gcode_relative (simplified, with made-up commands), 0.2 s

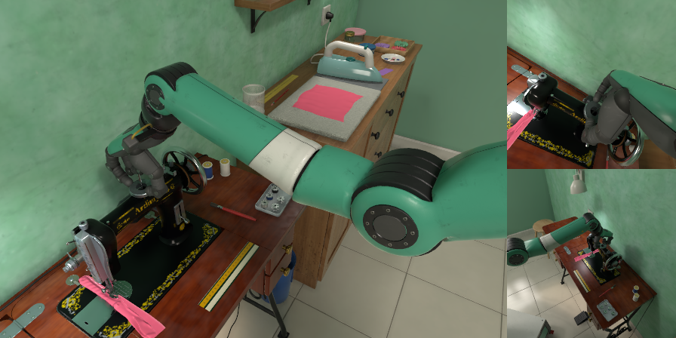R 659 556 958, -5 -3 -100, 70 71 -6, 25, tips 24 26 134, 25 88 135, 8 56 79. Camera 72 460 1437, 77 -19 -61, -24 -97 0

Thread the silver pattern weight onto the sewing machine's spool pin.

G91 G1 X0.1 Y0.0 Z-3.5 A0.0 B0.0 C0.0 S9.9
M100 (thumb) 0.3 -4.8 2.1
M100 (index) -0.1 3.3 2.0
